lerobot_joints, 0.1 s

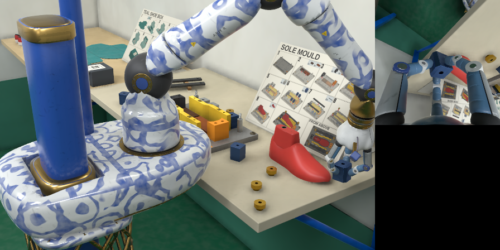R joints 43 46 9 94 11 45 -147, 492 -237 894, 10 24 -97, -22 95 22, 30, tips 0 -18 144, 23 11 146, -23 11 146. Torso joints 591. Base. Camera -402 -961 1487, 47 79 -40, 86 -51 -1
{"j1.pos": 43.0, "j2.pos": 46.2, "j3.pos": 9.5, "j4.pos": 93.9, "j5.pos": 11.2, "j6.pos": 44.6, "j7.pos": -146.6, "grip.pos": 21, "thumb_x.pos": 0.0, "thumb_y.pos": -18.5, "thumb_z.pos": 143.9, "index_x.pos": 22.7, "index_y.pos": 10.6, "index_z.pos": 145.8, "middle_x.pos": -22.8, "middle_y.pos": 10.6, "middle_z.pos": 146.0, "t1.pos": 591.3, "forward.pos": 0.0, "left.pos": 0.0, "turn_left.pos": 0.0}

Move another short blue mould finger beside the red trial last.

{"j1.pos": 46.9, "j2.pos": 41.6, "j3.pos": 10.4, "j4.pos": 103.6, "j5.pos": 11.0, "j6.pos": 40.8, "j7.pos": -150.1, "grip.pos": 11, "thumb_x.pos": 0.0, "thumb_y.pos": -2.9, "thumb_z.pos": 135.7, "index_x.pos": -11.3, "index_y.pos": -1.5, "index_z.pos": 124.8, "middle_x.pos": 12.1, "middle_y.pos": -1.6, "middle_z.pos": 125.0, "t1.pos": 591.4, "forward.pos": 0.0, "left.pos": -0.1, "turn_left.pos": 0.0}
